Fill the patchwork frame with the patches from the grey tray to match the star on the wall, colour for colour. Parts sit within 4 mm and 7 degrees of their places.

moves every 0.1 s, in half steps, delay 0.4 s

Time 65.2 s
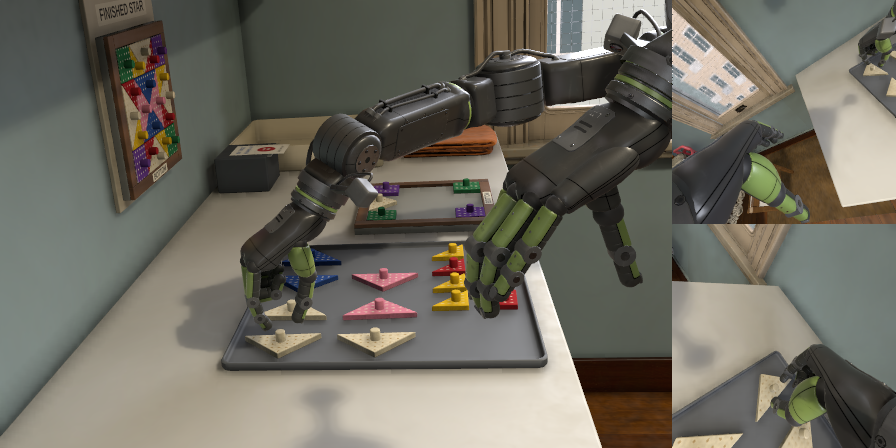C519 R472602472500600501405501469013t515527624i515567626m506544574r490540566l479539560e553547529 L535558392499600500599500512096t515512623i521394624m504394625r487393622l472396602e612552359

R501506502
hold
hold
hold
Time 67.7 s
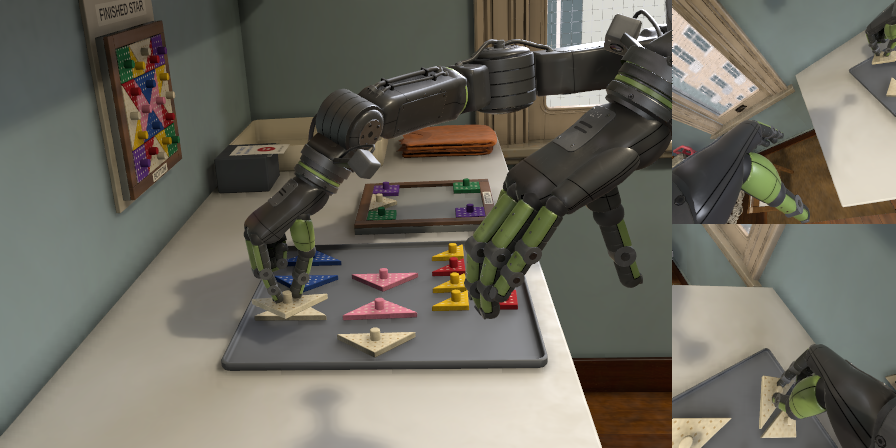C519 R475594482500600500405500469001t515534625i517556626m506544566r490541559l479540554e552543544 L535558392499600500599500512096t515512623i521394624m504394625r487393622l472396602e612552359

R548494615e550498607
R548494617e556492600
R548494617
R548496615
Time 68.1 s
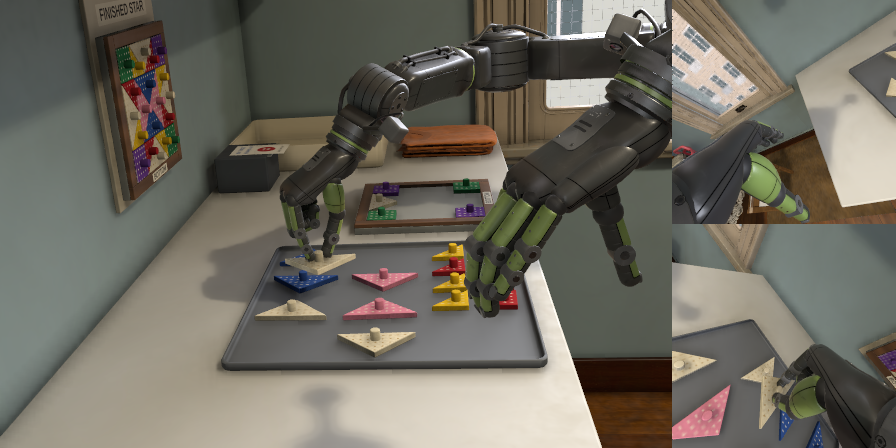C519 R484592503500600500405500469001t515534625i517556626m506544566r490542559l479540553e557542565 L535558392499600500599501512096t515512623i521394624m504394625r487393622l472396602e612552359

R548498615500502500500
R549498613
R548498615
R548500615
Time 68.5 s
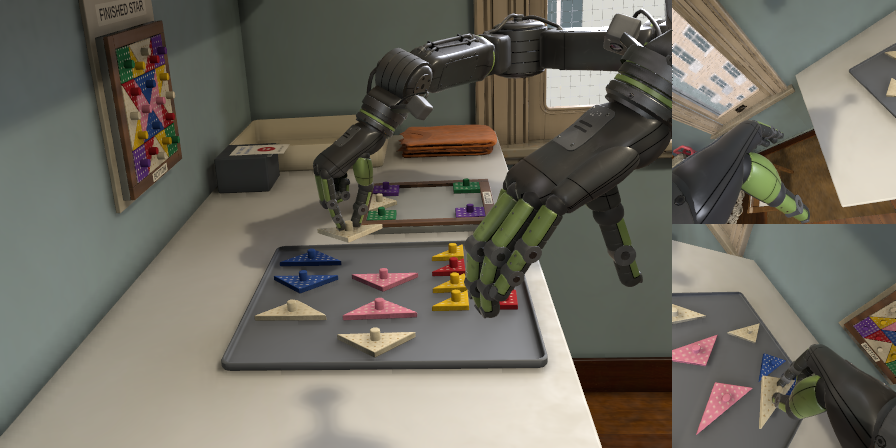C519 R496591532500600500405500470001t515534625i517556626m506544566r490542559l479540553e573542593 L535558392499600500599500512096t515512623i521394624m504394625r487393622l472396602e612552359

R549502613500502498500
R547502612
R547504612
R548504615
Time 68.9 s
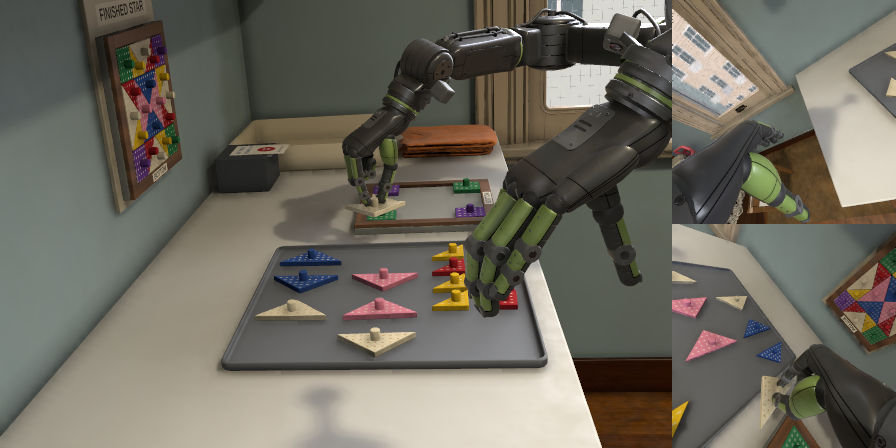C519 R506591557500600500404500471001t515534625i517556626m506544566r490542559l479540553e592542608 L535558392499600500599500512096t515512623i521394624m504394625r487393622l472396602e612552359

R549504613
R549504613500502500500
R547506612
R543510601
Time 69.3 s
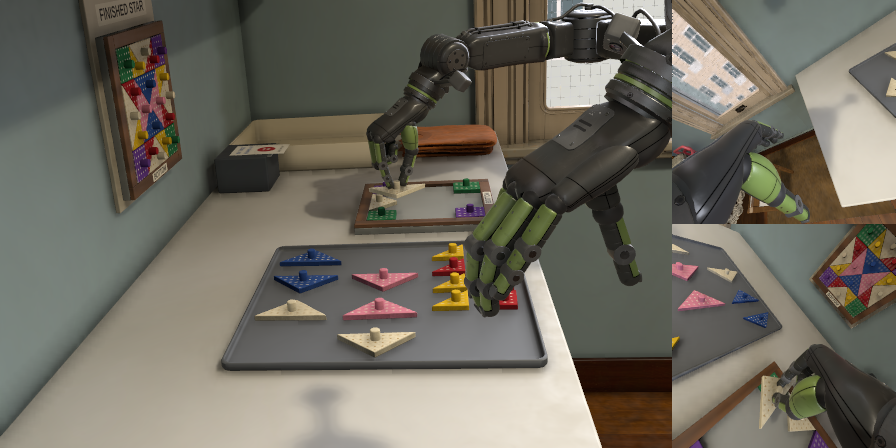C519 R517592582501600500404501471001t515534625i517556626m506544566r490542559l479540553e610541615 L535558392499600500599500512096t515512623i521394624m504394625r487393622l472396602e612552359

R536516581e534500506
R525524558e520504503
R514532534e508502502
R506526516e501500502
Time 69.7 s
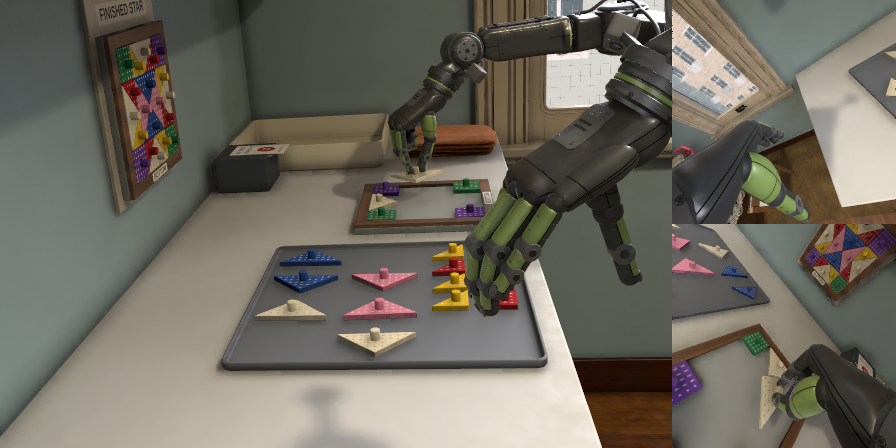C519 R526593603500600500404500472001t515534625i517556626m506544566r490542559l479540553e621540618 L535558392499600500599501512096t515512623i521394624m504394625r487393622l472396602e612552359

R503512505e500500502
R500500498500502500500e500500502
Re500500500
hold
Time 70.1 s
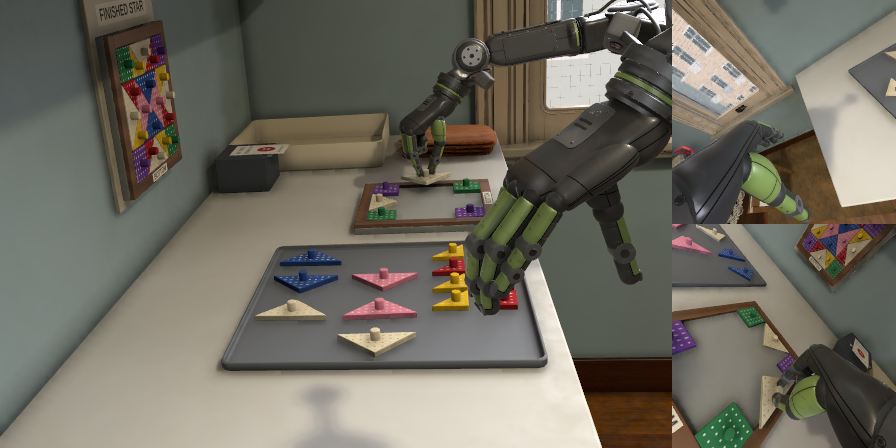C519 R531600615501600500404500472001t515534625i517556626m506544566r490542559l479540553e626540618 L535558393499600500599501512096t515512623i521394624m504394625r487393622l472396602e612552359

hold
Rt502509498
hold
R501498496
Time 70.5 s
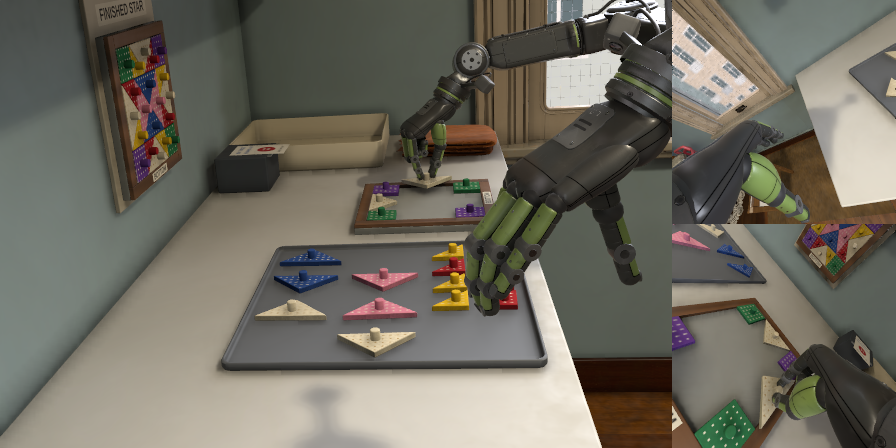C519 R531600615501600500404501473001t515534625i517556626m506544566r490542559l479540553e626540618 L535558392499600500599501512096t515512623i521394624m504394625r487393622l472396602e612552359

R501498494
hold
hold
R498500500500498500500
R496502499
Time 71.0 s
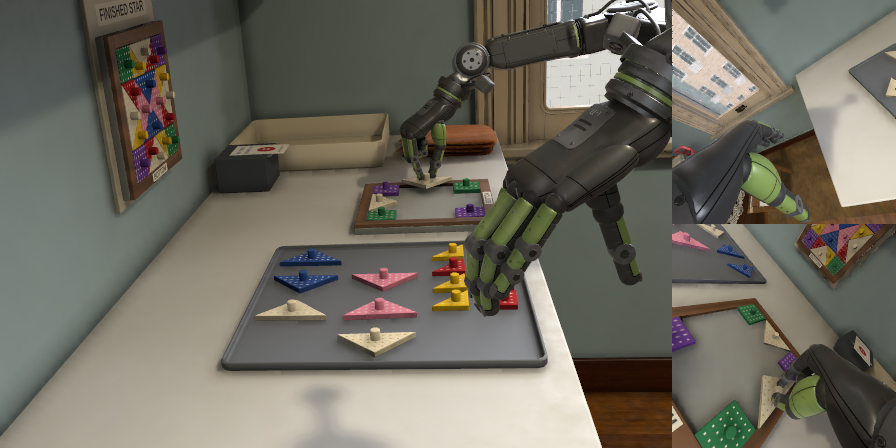C519 R531600614501600499404501473001t516534625i517556626m506544566r490542559l479540553e626540618 L535558392499600500599501512096t515512623i521394624m504394625r487393622l472396602e612552359

R497508497
R500510500
R501506502
R501502504
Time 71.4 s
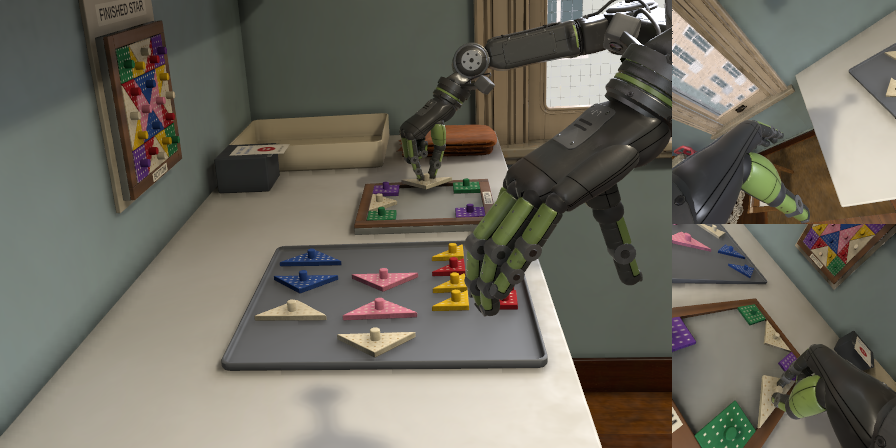C519 R530601614501600499404501472001t516534625i517556626m506544566r490542559l479540553e626540618 L535558392499600500599501512096t515512623i521394624m504394625r487393622l472396602e612552359

R501504502
R502506500
R502504499
hold
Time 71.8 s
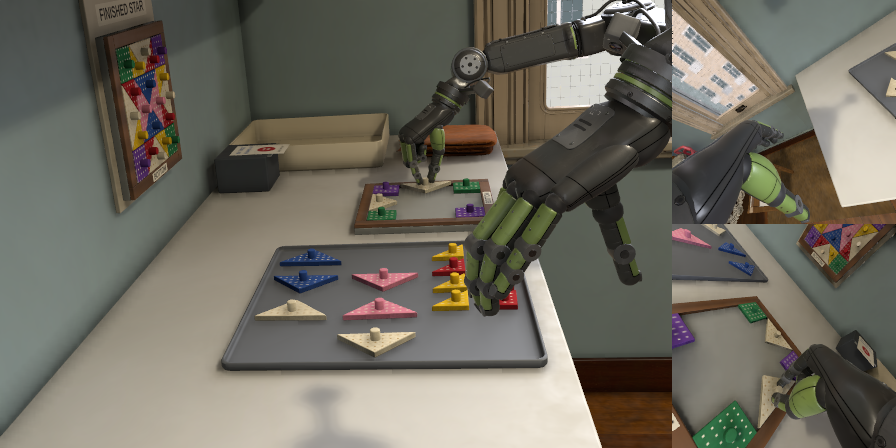C519 R530603615501600499404500472001t516534625i517556626m506544566r490542559l479540553e625540618 L535558392499600500599501512096t515512623i521394624m504394625r487393622l472396602e612552359

hold
Rt500505499i500495499
Rt501500500i500499500
Rt500498500i500502500
Rt500496500i500504500
Rt500490500i499515500m500500502r500500502l500500502
Rt500490499i499513498r500500503l500500503
Rt499491499i498512498m500500502r500500504l500500503
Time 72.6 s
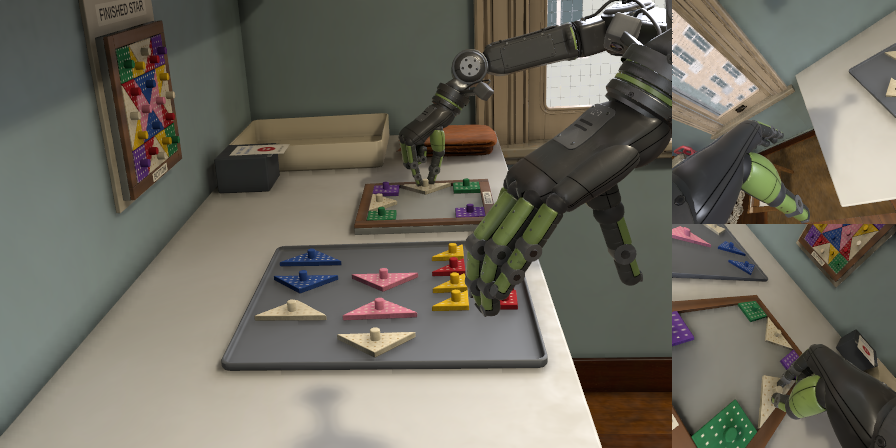C519 R530603615500600499404500472002t516533625i516557627m506544566r490542559l479540553e625540618 L535558392499600500599501512096t515512623i521394624m504394625r487393622l472396602e612552359

Rt499495499i498507498m500500502l500500503
R500494500i499499500m500500502
R502484500t499498500i500496501m500500502r499500502l500500502
R501472494t500503500i501495501m500500502
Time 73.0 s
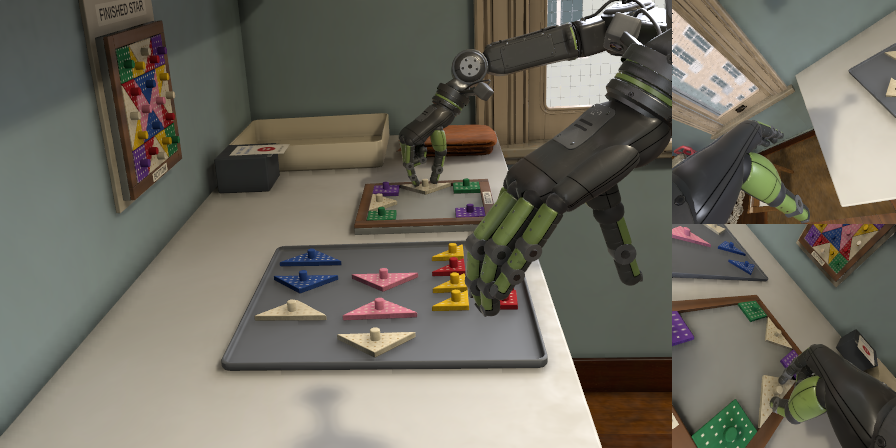C519 R530604615501600499404500472016t516525624i516568625m506544567r490542561l478540555e625540618 L535558392499600500599501512096t515512623i521394624m504394625r487393622l472396602e612552359

R499464487500498500500t500505501m500500502
R493468469m500500502r500499501l500499501
R489480444500496500500t500503500m500500502
R483488416500494500500m500500502r500499501l501499501
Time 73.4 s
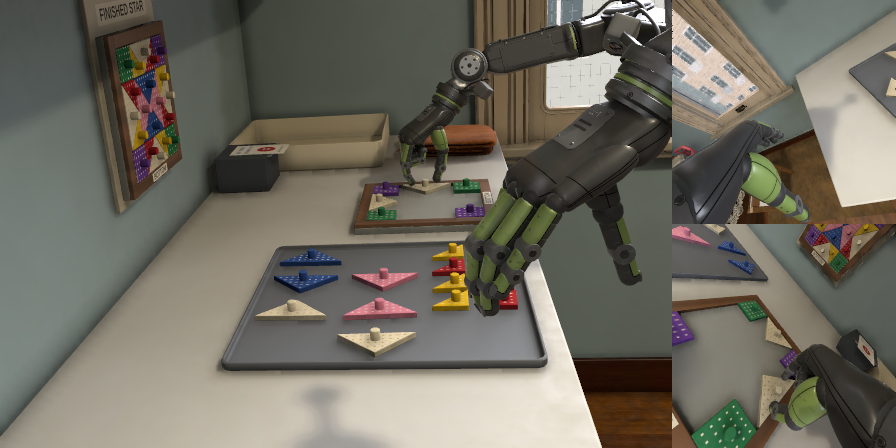C519 R530602615501600499404501472020t515521624i515569625m506543569r490542564l478540558e625540618 L535558392499600500599501512096t515512623i521394624m504394625r487393622l472396602e612552359

R477490390500494500500m500500502
R475490375500494500500m500500502r500500501
R476490371500492500500
R476490371500492500500
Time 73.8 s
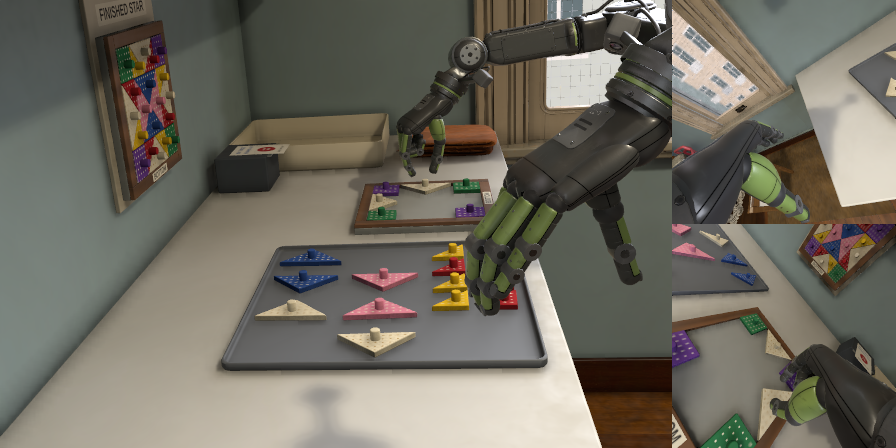C519 R529597608501600499404501471014t515526625i515567625m506543571r490541565l478540559e625540618 L535558392499600500599501512096t515512623i521394624m504394625r487393622l472396602e612552359

R475490373500492500500
R475492373500492502500e421502477
R476494371500492502500e415500467
R476494371500494500500e409502457
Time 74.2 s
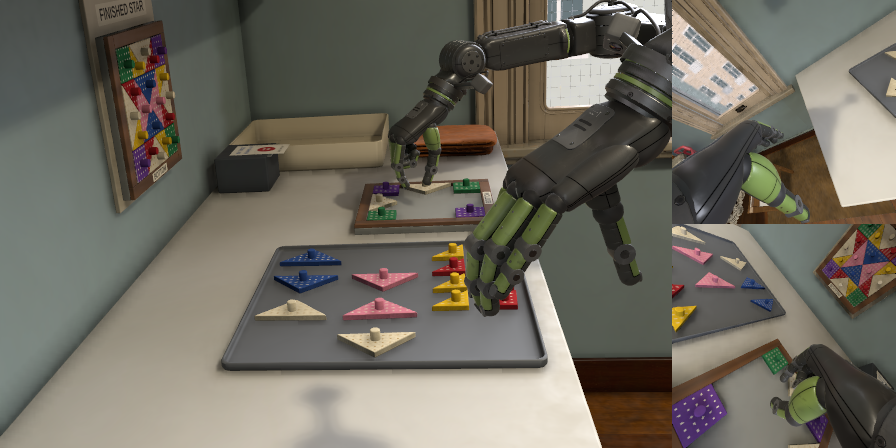C519 R523595583501600500406501466013t515527624i515567625m506543574r490540566l479539560e616541617 L535558392499600500599501512096t515512623i521394624m504394625r487393622l472396602e612552359

R475498373500494500500e411504452
R475498373500492502500e411504441
R477500373500492500500e412506431
R477500373500492500500e416502424
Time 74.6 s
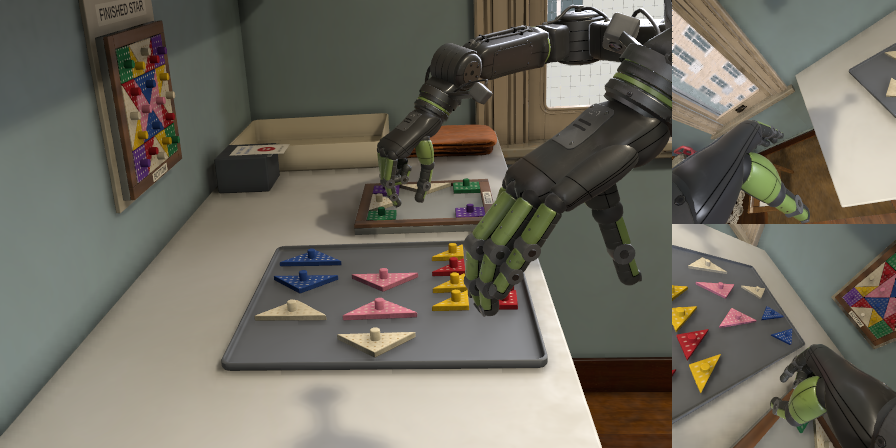C519 R517594551501600500409501459013t515527624i515567625m506543574r490541566l479539560e593542609 L535558392499600500599501512096t515512623i521394624m504394625r487393622l472396602e612552359

R477502375500492500500
R477504373500492502500
R475504373498494501500
R475504373498494500500
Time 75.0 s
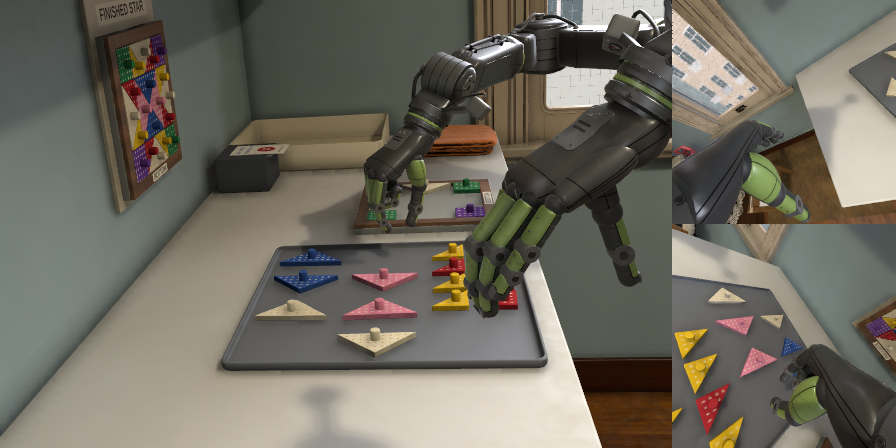C519 R512594526501600501411501455013t515527624i515567625m506543574r490541566l479539560e578543598 L535558392500600500599500512096t515512623i521394624m504394625r487393622l472396602e612552359

R477506373500492500500e451500389
R480508388500492502500
R483512409500494502500
R488520438
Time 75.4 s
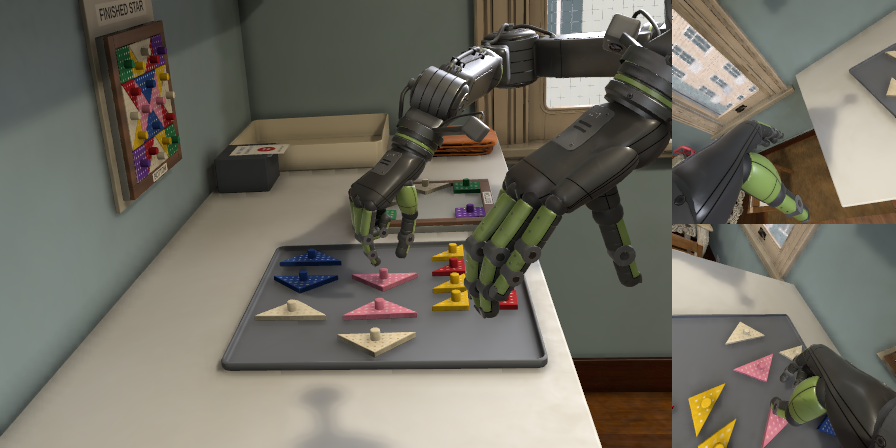C519 R505596494501600500414501450013t515527624i515567625m506543574r490541566l479539560e559545572 L535558392499600500599500512096t515512623i521394624m504394625r487393622l472396602e612552359

R492524463500498502500
R496520485
hold
hold
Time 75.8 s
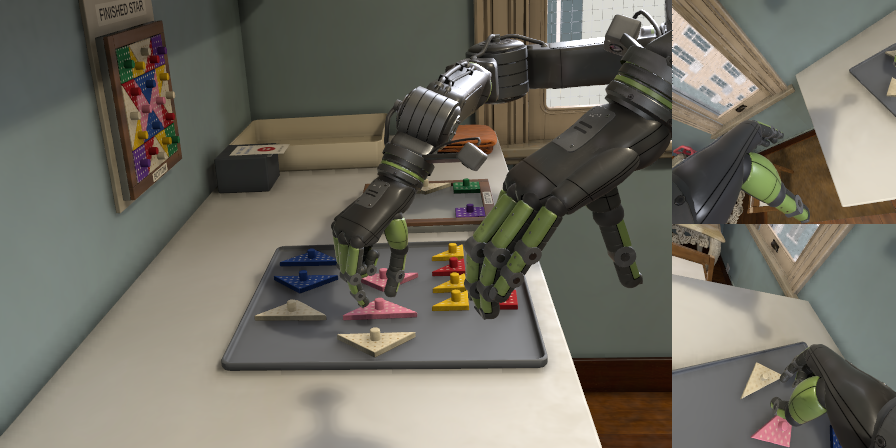C519 R501599471502600501416502445013t515527624i515567625m506543574r490541566l479539560e553547552 L535558392499600500599500512096t515512623i521394624m504394625r487393622l472396602e612552359

hold
hold
hold
R503498505
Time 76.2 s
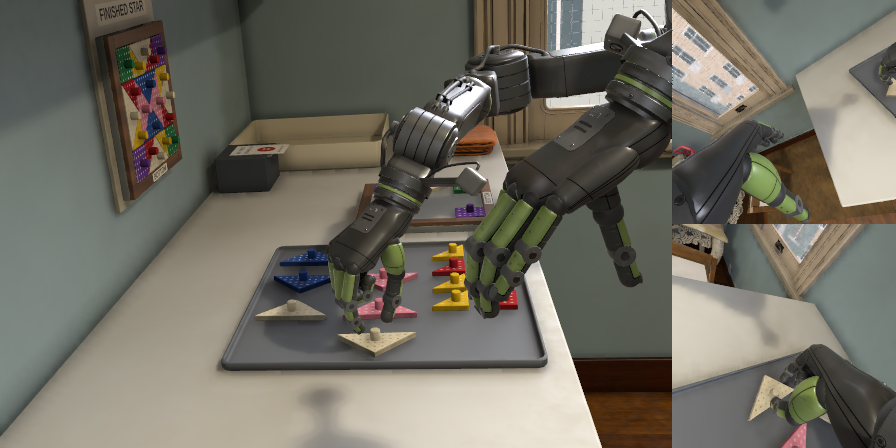C519 R500602468501600501417501445013t515527624i515567625m506543574r490541566l479539560e553548550 L535558392499600500599500512096t515512623i521394624m504394625r487393622l472396602e612552359

hold
R501498504
hold
hold
R502508500t500504500i500496500
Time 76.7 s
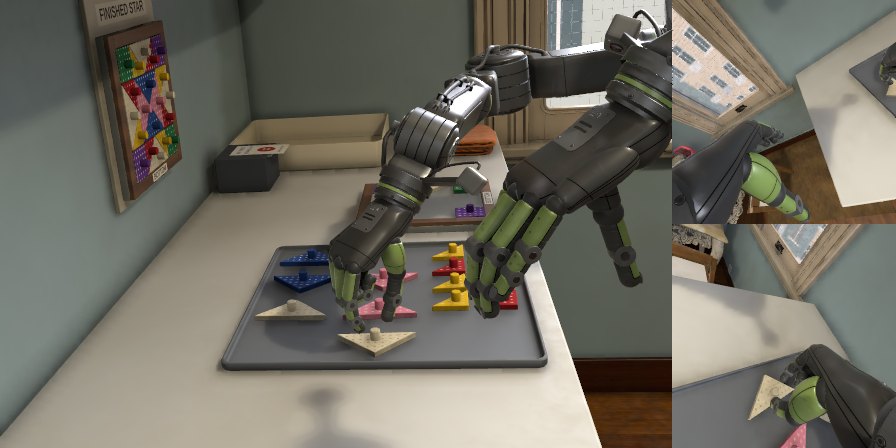C519 R500602468501600501417501445013t515527624i515567625m506543574r490541566l479539560e553548550 L535558392499600500599500512096t515512623i521394624m504394625r487393622l472396602e612552359

R502516500
R502516500t500504500i500496500
R501510502t500504500i500496500
R501504502i500496500
Rt499503500i500495500
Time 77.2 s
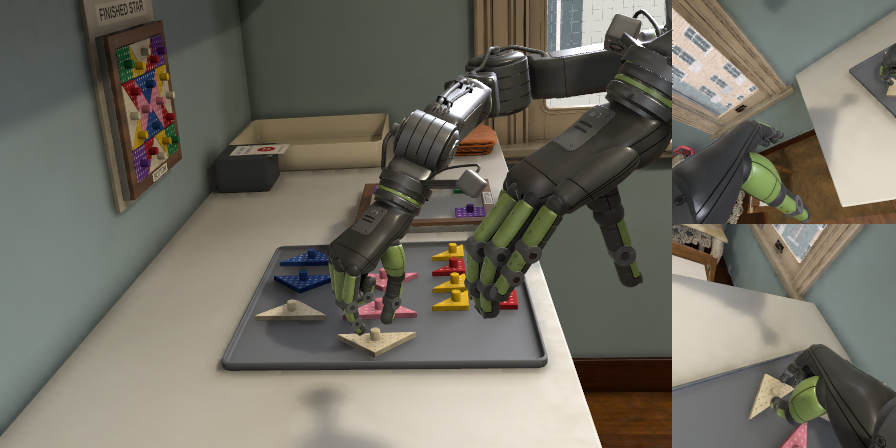C519 R500604468501600501417501445010t515529624i515565625m506543574r490541566l479539560e553549550 L535558392499600500599500512096t515512623i521394624m504394625r487393622l472396602e612552359

Rt500504500i501495500
Ri501495500
Rt500501500i500499500
R502496500t500504498i500495498m500500499r500500499l500500499
